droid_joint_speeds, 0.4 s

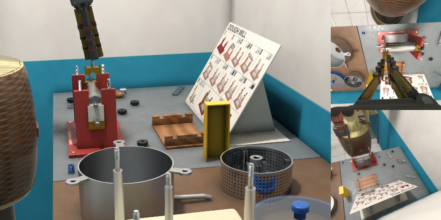R joints 19 -25 36 130 5 29 -18, 345 -97 260, 17 -1 -99, 10 99 1, 7. Torso joints 265. Camera 126 -1412 523, 28 91 -30, 95 -30 -1

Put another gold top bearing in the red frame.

[0.06, 0.07, 0.10, -0.01, 0.05, -0.16, -0.12, 1.00, 0.000]
